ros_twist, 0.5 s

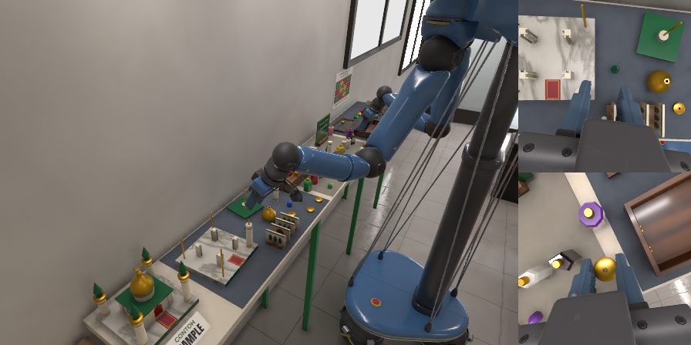R 417 -353 78, 36 -5 -93, -27 -96 -5, 27. L 441 648 173, 49 -4 -87, -9 -100 -1, 34. Base. Camera -31 1318 754, 48 -72 -50, -83 -56 -1

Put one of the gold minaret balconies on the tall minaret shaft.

right_twist: {linear: {x: 0.036, y: 0.049, z: 0.078}, angular: {x: -0.08, y: -0.18, z: 0.70}}
right_gripper: {position: 0.000}
left_twist: {linear: {x: 0.005, y: -0.240, z: 0.004}, angular: {x: 0.08, y: -0.03, z: -0.38}}
left_gripper: {position: 0.034}
cmd_vel: {linear: {x: 0.000, y: 0.000}, angular: {z: 0.000}}
